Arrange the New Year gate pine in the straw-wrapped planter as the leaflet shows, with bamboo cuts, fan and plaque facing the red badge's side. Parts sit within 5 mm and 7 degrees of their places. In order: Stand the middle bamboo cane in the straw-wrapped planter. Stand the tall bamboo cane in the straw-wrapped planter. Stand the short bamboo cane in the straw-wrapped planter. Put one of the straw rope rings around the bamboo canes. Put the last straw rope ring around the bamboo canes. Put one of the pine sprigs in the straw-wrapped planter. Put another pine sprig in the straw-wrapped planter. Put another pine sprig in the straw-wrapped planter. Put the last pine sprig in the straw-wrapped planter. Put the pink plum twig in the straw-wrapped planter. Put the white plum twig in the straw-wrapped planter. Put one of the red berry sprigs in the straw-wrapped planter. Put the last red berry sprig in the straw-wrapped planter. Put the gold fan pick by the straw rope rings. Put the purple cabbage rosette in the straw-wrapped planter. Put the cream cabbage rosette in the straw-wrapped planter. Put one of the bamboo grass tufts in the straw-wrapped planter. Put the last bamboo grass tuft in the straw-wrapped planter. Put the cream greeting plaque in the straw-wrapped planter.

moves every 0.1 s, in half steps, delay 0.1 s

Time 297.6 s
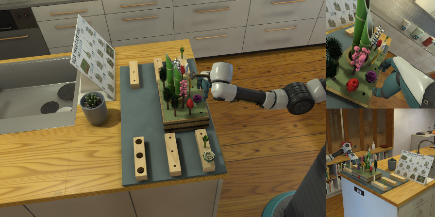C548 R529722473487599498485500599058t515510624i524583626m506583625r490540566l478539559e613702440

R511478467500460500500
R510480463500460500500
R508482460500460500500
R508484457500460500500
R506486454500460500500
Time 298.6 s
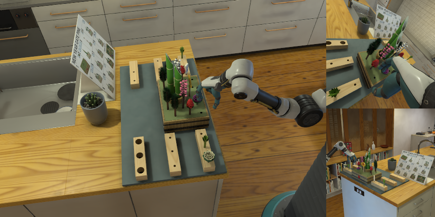C548 R532716453491599490425500567059t515510624i524583626m506583625r490540566l478539559e621711433

R502496446498462501500
R502498446500460500500
R501500444500460500500
R500504446500462500500
R501506444500462500500
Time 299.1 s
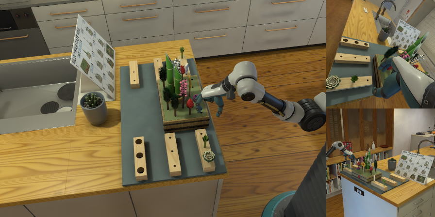C548 R532716439495599488407500538059t515510624i524583626m506583625r490540566l478539559e623712428

R501506447500460500500
R501506447498460501500
R499508448498462501500
R499510448500462500500
R499512451500460500500
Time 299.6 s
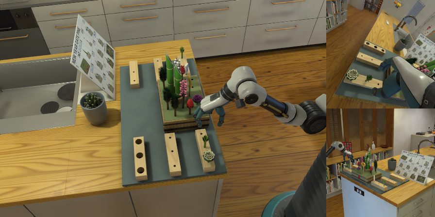C548 R531719426499599487400500505059t515510624i524583626m506583625r490540566l478539559e623712425

R498512454498460501500
R498514457498460501500
R498516457500462500500
R499518458500462500500
R499518461500460500500
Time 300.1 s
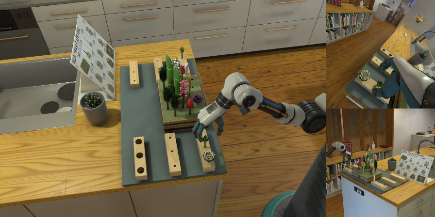C548 R530723415504599487404500471059t515510624i524583626m506583625r490540566l478539559e622710425

R500518466498460501500
R500520470498462501500
R500520473500462500500
R498520477500464500500
R500520483500468500500
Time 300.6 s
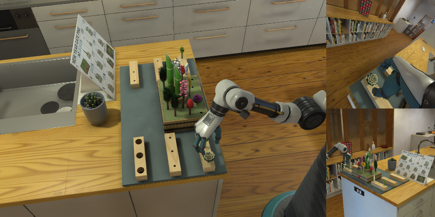C548 R530729408508599489420500440059t515510624i524583626m506583625r490540566l478539559e619707426

R502516489498478501500
hold
R503498498500498500500
hold
R502496499500500500500
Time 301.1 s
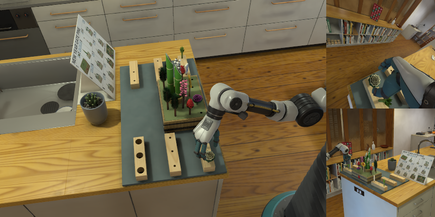C548 R530732406510599490428500430059t515510624i524583626m506583625r490540566l478539559e617704428

hold
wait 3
R502510496
R502524496
R503532498
R503528498
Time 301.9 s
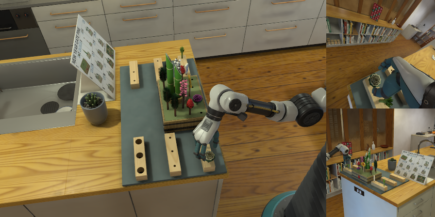C548 R529735406510599490429500430059t515510624i524583626m506583625r490540566l478539559e617705428

R503524498
R503520498
R503512498
hold
hold
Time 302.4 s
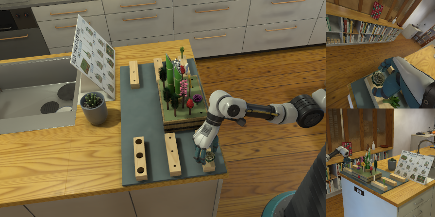C548 R529741406510599490428500430059t515510624i524583626m506583625r490540566l478539559e618706428

Rt500506500i500494500m500494500
Rt500513500i500488500m500488500
Rm500488500
Rt500503500i500497500m500496500
Rt501503499i499498499m500500499r500500499l500500499
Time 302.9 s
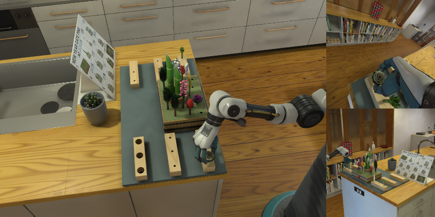C548 R530741406510599490428500430040t515519625i524574626m506573626r490540566l478539559e618707428

Rt501504499m500500499r500500497l501500497
R502496499t501506499i500496499m500498499
Rr500500497
Rt500505500r500500497l500501498
Rm500498500
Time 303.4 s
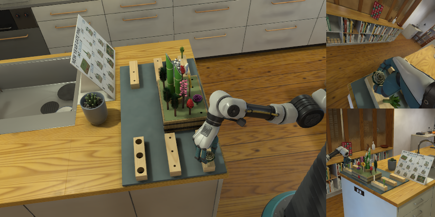C548 R529741406510599490428500430040t515519624i524574625m506573625r490540562l479539557e618706428

Rr500501498l500501498
hold
hold
Ri499497500r499501498l500501499
R500496497
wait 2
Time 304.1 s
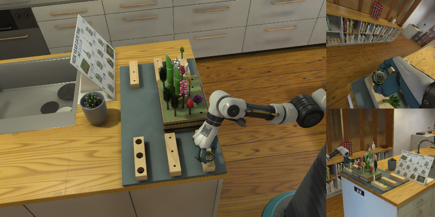C548 R529741406510599490428500430040t515519625i524574625m506573625r490542559l478541554e618706428

hold
R502470499
R502442499
R500424497
R503430498
R503452498
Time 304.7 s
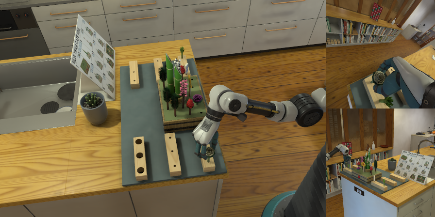C548 R529733406510599490428500430040t515519625i524574626m506573625r490542559l478541553e617704428

hold
hold
R503498498
hold
R512490509500508500500
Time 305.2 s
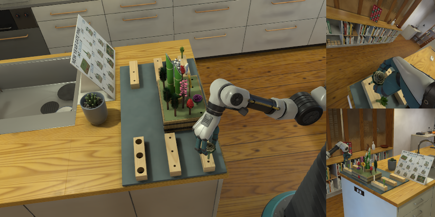C548 R529727406510599490428500430040t515519625i524574626m506573625r490542559l478541553e616702428

R524480529500522500500
R534472552500534500500
R536468563500540500500
R531466569502540499500
R526466573502540499500
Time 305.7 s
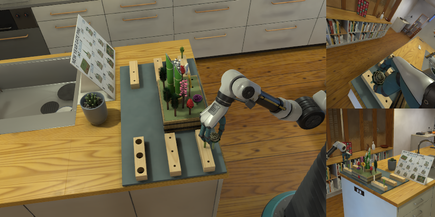C548 R535722417507599488414499449040t515519625i524574626m506573625r490542559l478541553e621710429

R520466575502540499500
R519468576500540500500
R515468578500538500500
R512470581502538499500
R509470583502540499500
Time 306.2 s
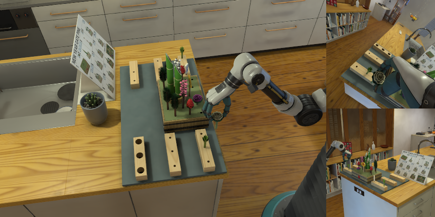C548 R539715436502599486402500481040t515519625i524574626m506573625r490542559l478541553e623715437

R503472582500540500500
R502474583500540500500
R498476581502538499500
R495478581502538499500
R491480579500540500500
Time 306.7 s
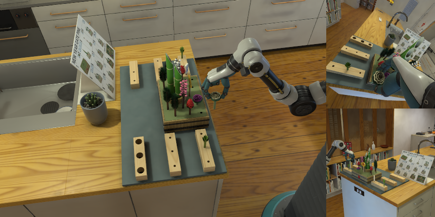C548 R539709458498599486401500515040t515519625i524574626m506573625r490542559l478541553e622714449

R488482578501540502500
R487486577501540502500
R485490573503538500500
R482490570502540499500
R479494565500540500500
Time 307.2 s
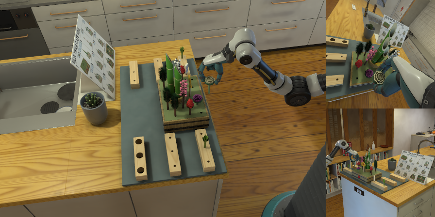C548 R535706478494599488412500548040t515519625i524574626m506573625r490542559l478541553e620710458

R478498561501540502500
R478502558503540500500
R478504554503540500500
R477508547501540502500
R475512541501540502500
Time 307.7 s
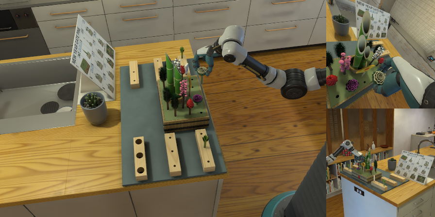C548 R529707493490599491434500575040t515519625i524574626m506573625r490542559l478541553e616703461

R474514536501540502500
R475518531500538500500
R476524525500540500500
R477530517501538502500
R483530510503532500500
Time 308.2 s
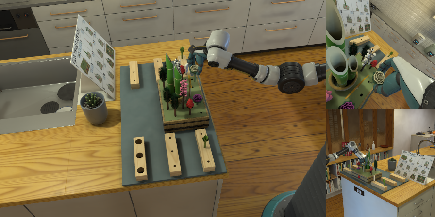C548 R522713502487599494464501593040t515519625i524574626m506573625r490542559l478541553e610694460

R492528503503518500500
R499518498501508502500
hold
hold
hold
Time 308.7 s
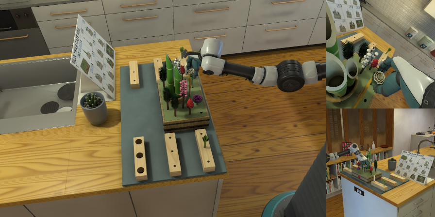C548 R520719503486599497475500597040t515519625i524574626m506573625r490542559l478541553e608690458

R506508495
R509520496
R509520496
R503508498
R503504498
R503502498
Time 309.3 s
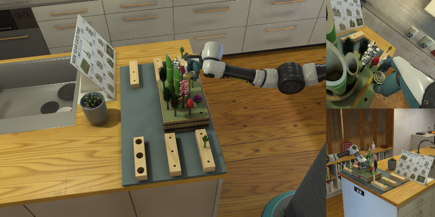C548 R520722503486599497475500597040t515519625i524574626m506573625r490542559l478541553e610692458

R503500498
hold
R503496498
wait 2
Rt499506499i500498500
R503496498
R503502498
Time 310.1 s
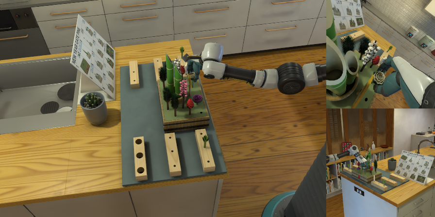C548 R520724503486599497475500597040t515519625i524574626m506573625r490542559l478541553e610693458

R503510498
R503518498
R503520498
R503522498t501504499i500496499m500497499
R503524498
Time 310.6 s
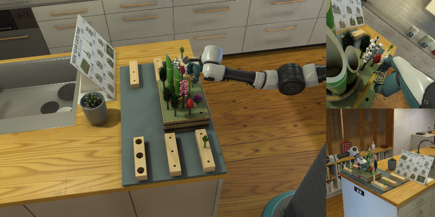C548 R520727503486599497475500597039t514520624i524575626m506573625r490542559l478541553e610694458

R503522498
R503516498500500500500t501504500i500498500m500499500
R503508498t500502500i500499500
Rt500499500i500502500m500502500
Rt500497500i500503500m500504500
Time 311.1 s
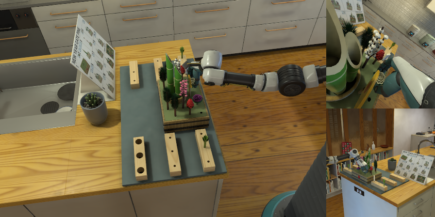C548 R520733503487599497475500597040t514519624i524574626m506573625r490542559l478541553e611695458

Rt500495500i500506500m500506500
Rt500494500i500506500m500507500r500499503l500500502
Rt501496500r501498503
Ri499502500r501498504l501498503
Rr500499503l501498503
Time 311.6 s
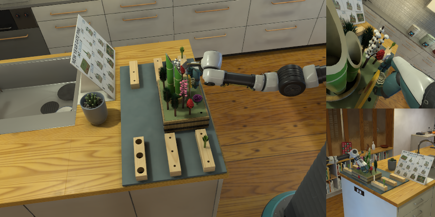C548 R520733503486599497475500597053t514513624i524581625m506580625r490541561l478541555e611695458

hold
Rr500500502l500499502
Rl500500502
Rr500501502
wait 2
R503468498
R503442498
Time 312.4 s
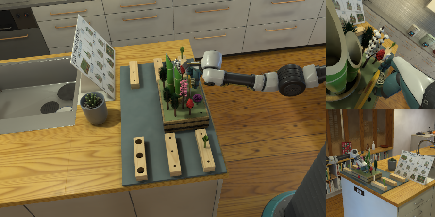C548 R520733503486599497475500597054t515513624i523581625m506581625r490540566l478539559e611695458

R505436496500498500500
R511452492500492497500t500506500i500494500m500495500
R522454479502480496500t500512500i500488500m500488500
R534450465502468496500t500512500i500488500
R542456446500460497500t500501500i500499500m500499500
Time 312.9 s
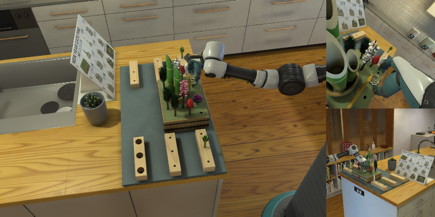C548 R522721502488599496469500595044t515517624i523576626m506577625r490540566l478539559e611695458

R544468435499460498500t500504499i500498499m500499499r500500498l500500499
R543484421498460501500t500502500i500497500m500496500r500500501l501500500
R539496414498460501500m500496500r500500501
R533512406495460504500t500503501m500496501r500500501l500500501
R529522404494460505500t500503500m500499500
